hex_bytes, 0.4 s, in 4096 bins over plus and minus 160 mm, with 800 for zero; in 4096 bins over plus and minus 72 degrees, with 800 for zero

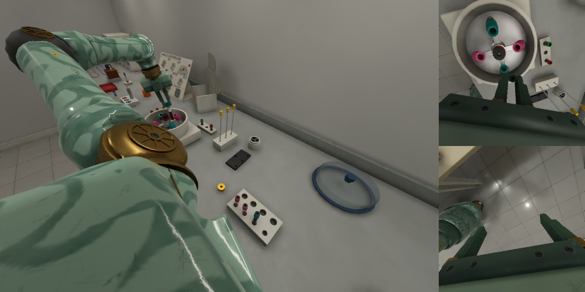R 389 331 -649, 0 100 0, 43 0 -91, 110. L -237 309 614, 17 98 4, 94 -18 28, 15. Base. Head 65 43. Camera 527, 0 68 73, 100 0 0

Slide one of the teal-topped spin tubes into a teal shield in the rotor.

8008008008008008000008D26EE85F8508256A3E80800800800800800
